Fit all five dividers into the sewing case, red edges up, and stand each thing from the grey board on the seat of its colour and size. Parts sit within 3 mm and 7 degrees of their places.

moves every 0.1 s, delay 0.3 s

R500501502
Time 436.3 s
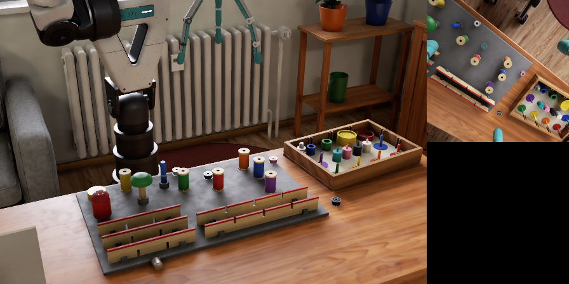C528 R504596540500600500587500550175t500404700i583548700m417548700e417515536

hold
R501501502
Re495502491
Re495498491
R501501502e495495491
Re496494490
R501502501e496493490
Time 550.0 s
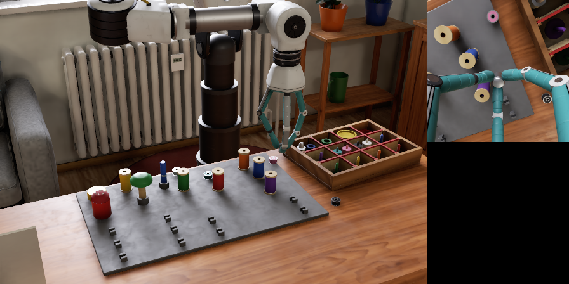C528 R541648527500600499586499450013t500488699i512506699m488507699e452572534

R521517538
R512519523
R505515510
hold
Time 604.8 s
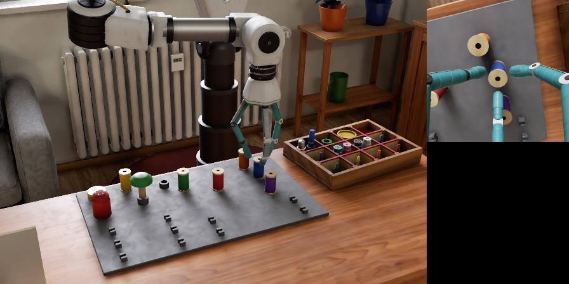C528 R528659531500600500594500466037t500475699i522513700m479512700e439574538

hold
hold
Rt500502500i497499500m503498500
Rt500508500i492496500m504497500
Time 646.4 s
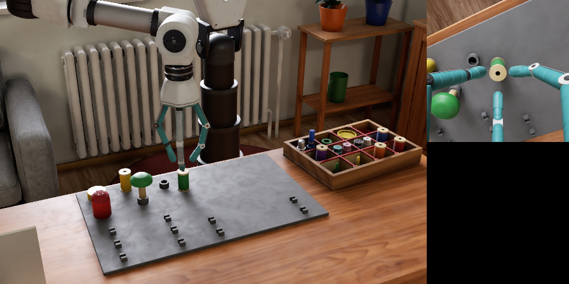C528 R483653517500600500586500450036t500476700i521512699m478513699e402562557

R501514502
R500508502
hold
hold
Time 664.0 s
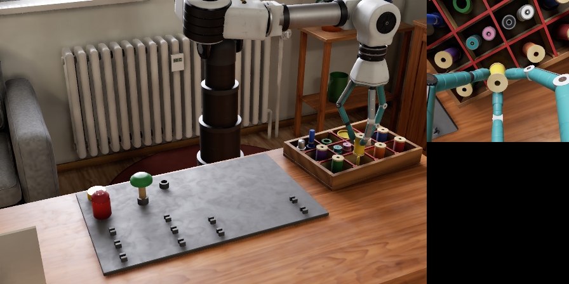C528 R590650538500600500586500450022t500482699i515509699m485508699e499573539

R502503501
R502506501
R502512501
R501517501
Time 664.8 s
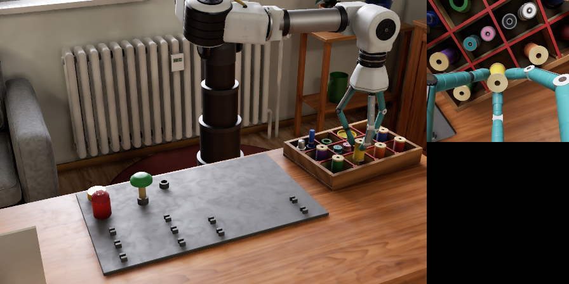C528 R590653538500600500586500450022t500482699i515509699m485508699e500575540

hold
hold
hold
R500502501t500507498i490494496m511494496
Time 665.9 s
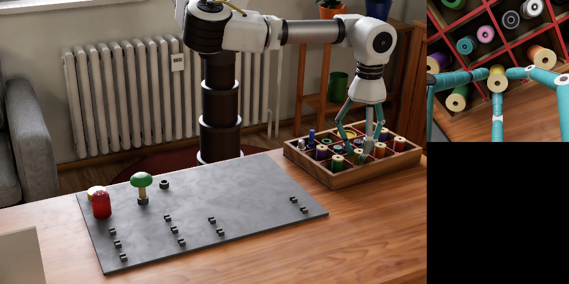C528 R590660537501600499586499450025t500480699i516509699m484509699e499579541

Rt500498500i502501500m497502500
Ri502501500
hold
hold
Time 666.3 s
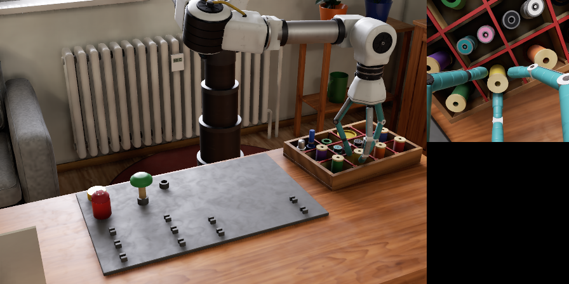C528 R590661537501600499586499450033t500477699i520512699m481511699e499579541

R501491502t500496500i503502500m497502500
R499481501t500492500i506503500m494504500
R493470499m494503500
R484467497e479481488
R467471492e464484485
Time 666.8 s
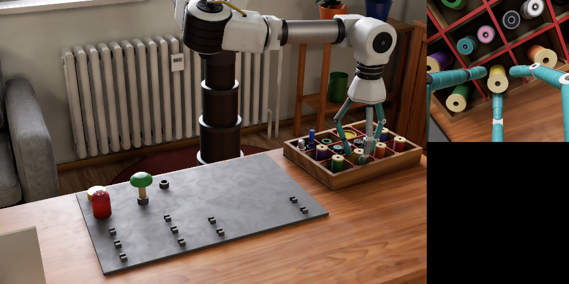C528 R590660537501600499586499450036t500475699i522513699m479512699e499578541

R452480487
R441490483501500501500
R437495481
R437498482
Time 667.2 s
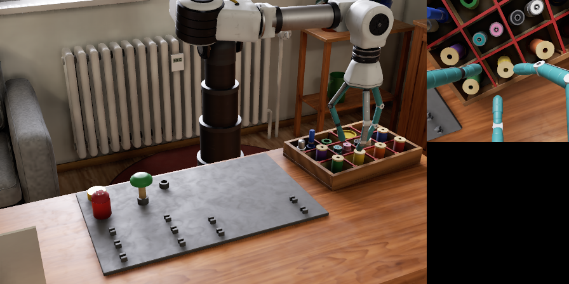C528 R585649536501600499586498450051t500468699i527516699m472516699e493572537

R437499483e434497497
R437500483e435494500
R437499482
R437499482
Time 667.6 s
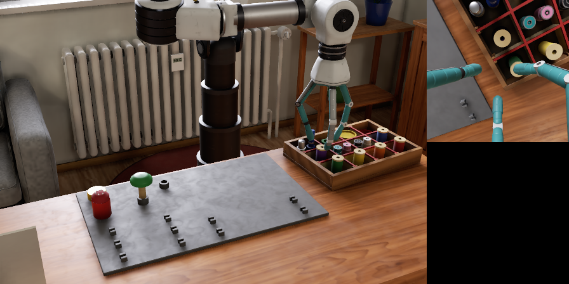C528 R563646529501600499586499450051t500468699i527516699m472516699e472571533

R438499482
R438499482
R438499482
R438499482
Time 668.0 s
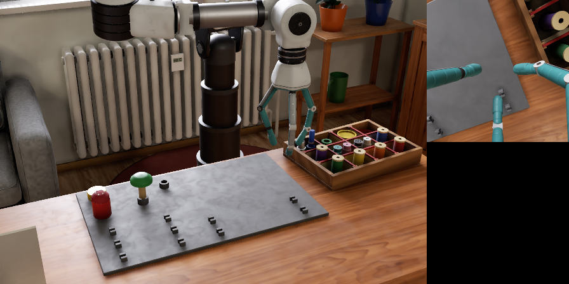C528 R541646522501600500586499450051t500468699i527516699m472516699e450569534

R437499482e448490521
R437499482e450488523
R437499482
R438499483
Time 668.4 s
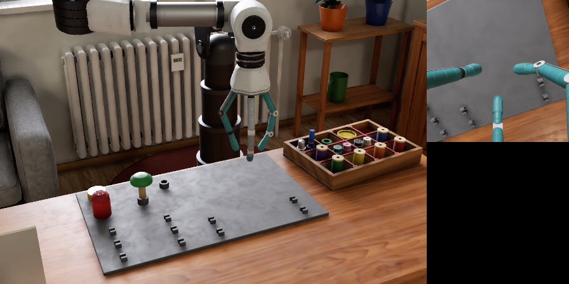C528 R518645516501600500586499450051t500468699i527516699m472516699e430567540

R438499482
R438499482
R437499482
R437498482
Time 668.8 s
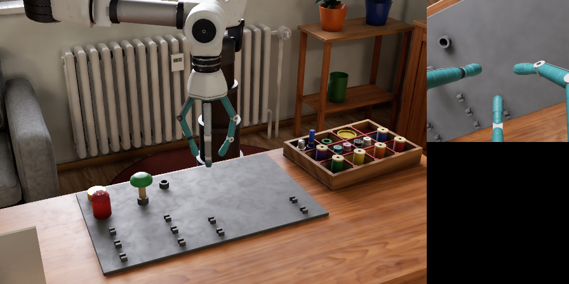C528 R498645510501600500586499450051t500468699i527516699m472516699e412562548

R437498482
R438499482
R438501482
R442504483
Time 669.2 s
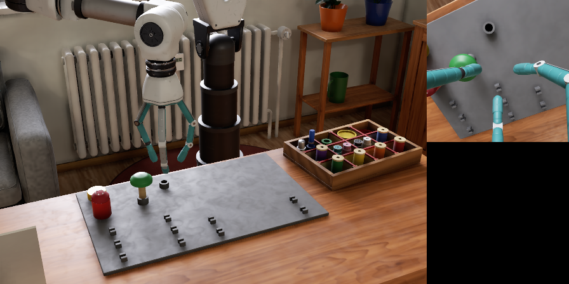C528 R473645502501600500586499450051t500468699i527516699m472516699e399559559

R447508485
R462514490
R477516495
R491512499
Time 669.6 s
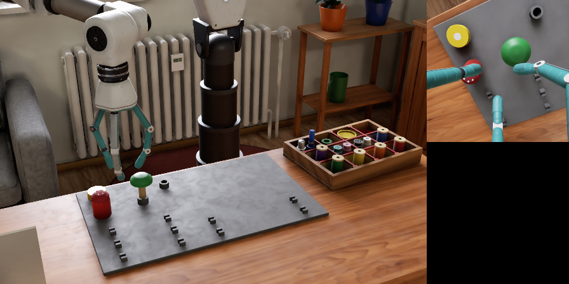C528 R453645496501600500586499450051t500468699i527516699m472516699e391556567

R497506501
hold
hold
hold
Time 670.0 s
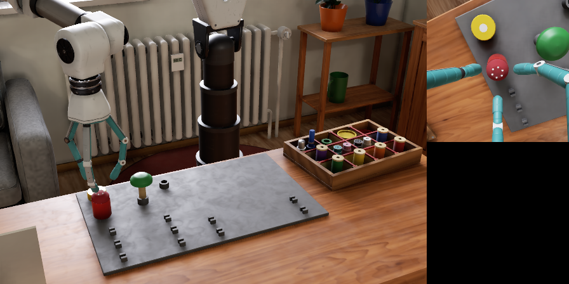C528 R440649492501600500586500450051t500468699i527516699m472516699e389556570

hold
hold
R502499502
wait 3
R501508502
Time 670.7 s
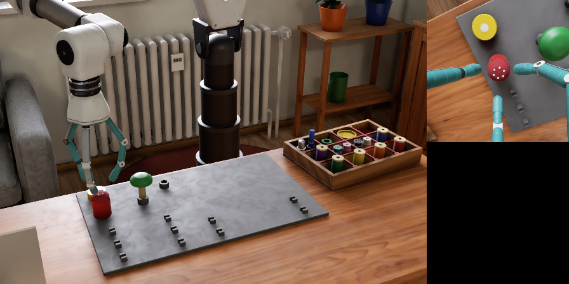C528 R440650492500600500586500450051t500468699i527516699m472516699e389556570

R501516502
R501524503
R501527503
R501524503
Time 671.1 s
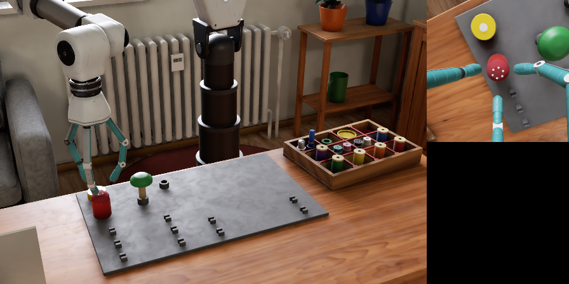C528 R440651492500600500586500450051t500468699i527516699m472516699e389556570

R500518502
R500510502
hold
R501501502
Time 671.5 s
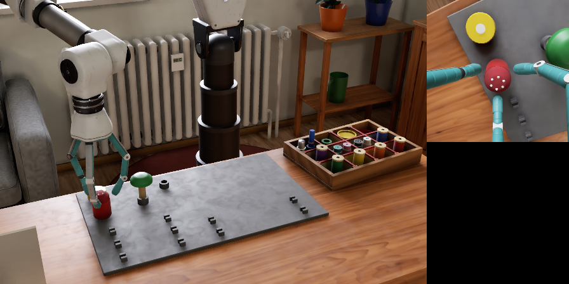C528 R440659492500600500586500450051t500468699i527516699m472516699e391558568

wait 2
Rt500505500i496498500m505498500
Rt500510500i492495500m509495500
Rt500503500i495497499m505497499
Rt500500501i499500500m501500500
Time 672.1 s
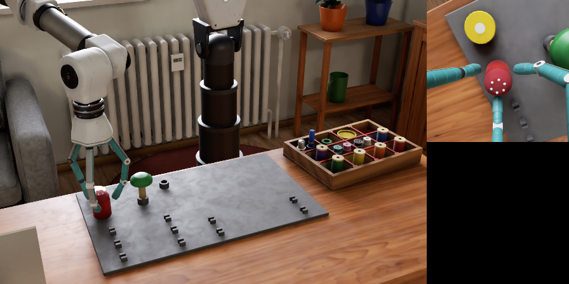C528 R440662492500600500586500450050t500468699i527516699m472516699e391558568

Rt500504499i495498499m505497499
Rt500512497i487493496m513492496
Rt500517495i480488493m521488493
Ri480488493
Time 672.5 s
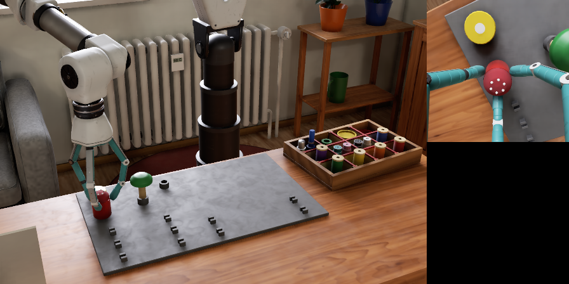C528 R440662492500600500586500450039t500473699i522513699m478513699e391558568

R501494502m521488493
R501485502m520488493
R504470504
R509456506
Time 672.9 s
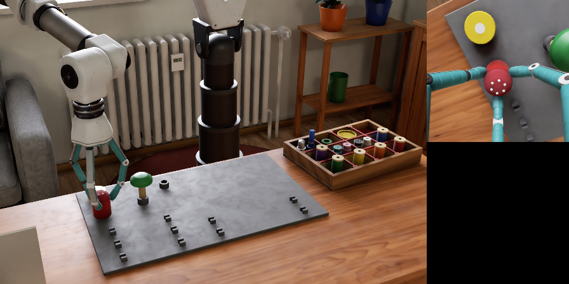C528 R440662492500600500586500450034t500477699i520512699m480512699e391558568

R519448512
R531448518
R542455524
R549464528
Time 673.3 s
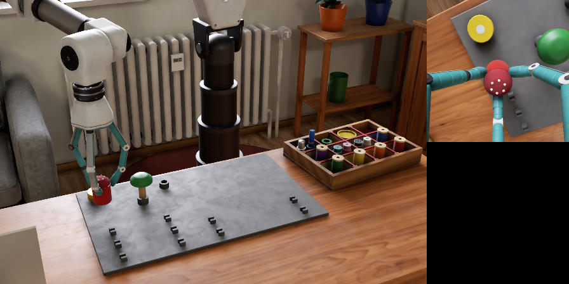C528 R442651493500600499586499450034t500477699i520512699m480512699e390556569

R555474531e515502480
R558481532e518501478
R560486533
R560491535
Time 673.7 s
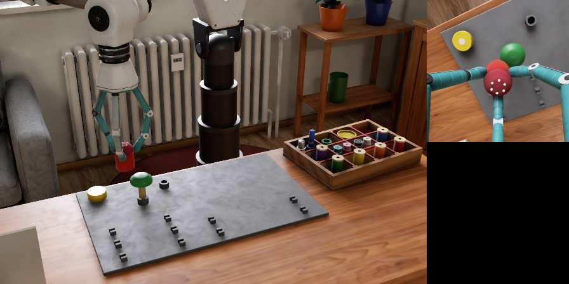C528 R456635501500600499586499450034t500477699i520512699m480512699e390555569

R561495535
R561498535
R561501535i480490493
R561503535
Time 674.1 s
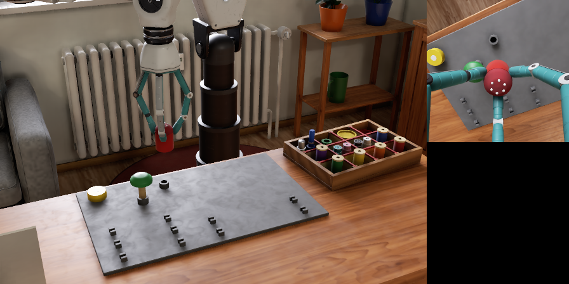C528 R477631512500600499586500450034t500477699i520512699m480512699e397555561

R561505535
R561506535e543510474
R561507535e544509476
R560507535e548509478
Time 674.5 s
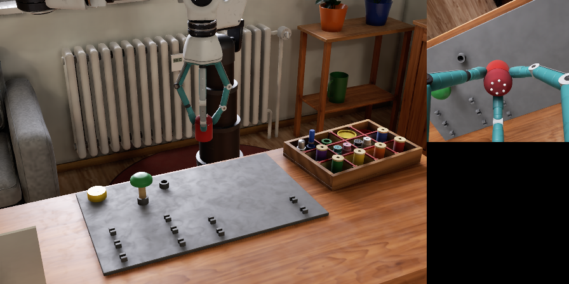C528 R498631523500600499586500450034t500477699i520512698m480512699e409558550

R560507535
R560507534
R560507534
R561507535
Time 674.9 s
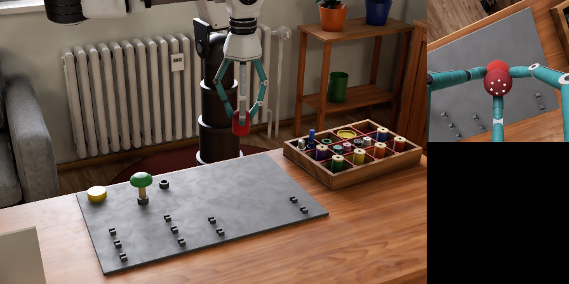C528 R520633535500600500586500450034t500477699i520512698m480512699e428562540

R561507535e556511493
R560507535e555508496
R560507535
R560507535
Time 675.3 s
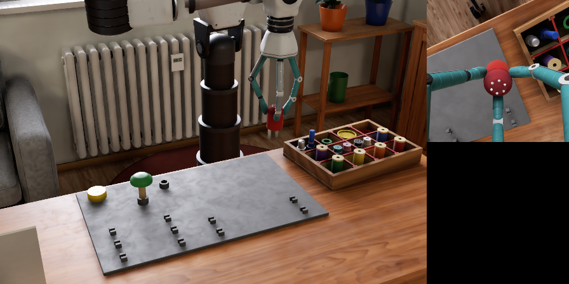C528 R541636546500600500586500450034t500477699i520512698m480512699e450566534

R560507535
R559508534
R559508534
R559508534e550505516
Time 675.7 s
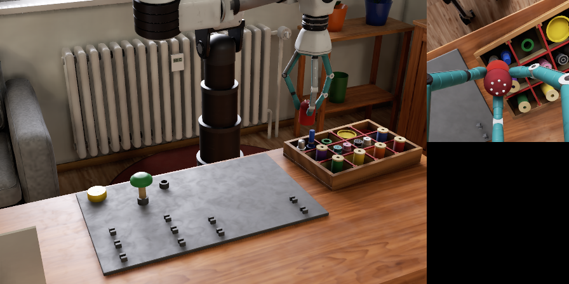C528 R560638556500600500586500450034t500477699i520512698m480512699e474569533

R560509534
R559512534
R555520532
R547528527
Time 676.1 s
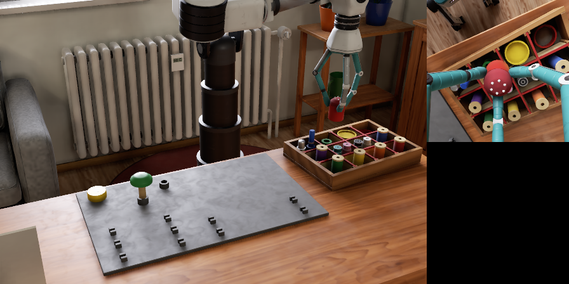C528 R584641569499600500586501450034t500477699i520512698m480512699e497571538

R534533520
R518531511t500514496i480489493m521488492
R506523505
R500513501
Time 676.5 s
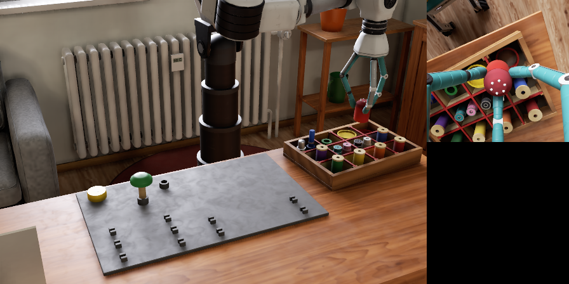C528 R601646578499600500586501450034t500477699i520512698m480512699e517574548

hold
hold
hold
hold
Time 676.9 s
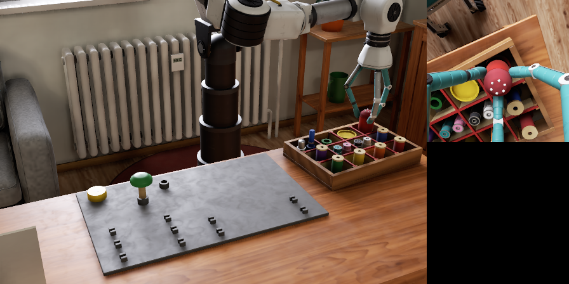C528 R605655580500600500586500450034t500477699i520512698m480512699e520579552

hold
hold
R500501502
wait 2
R500502502
R501504502499500500500
R501506502
R501507502498500500500
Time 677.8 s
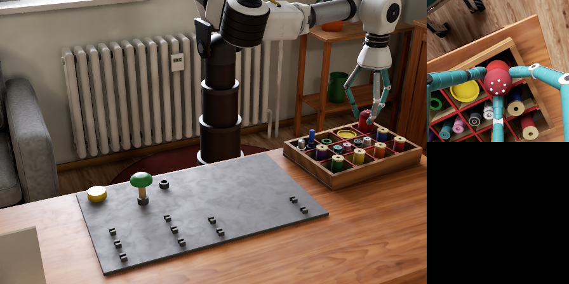C528 R605656580500600500586500450034t500477699i520512698m480512699e520579552

R501507502
R500507502
R500507501
R500507501
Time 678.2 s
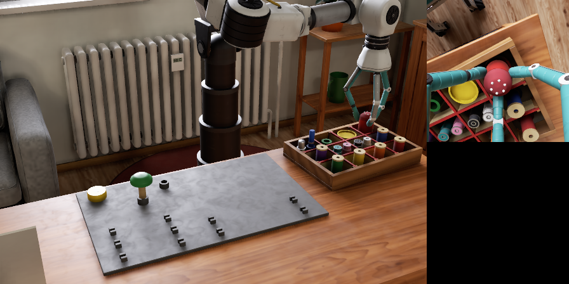C528 R606657580500600498586499450034t500477699i520512698m480512699e520580553

R500507501
R500507502
hold
R501504502
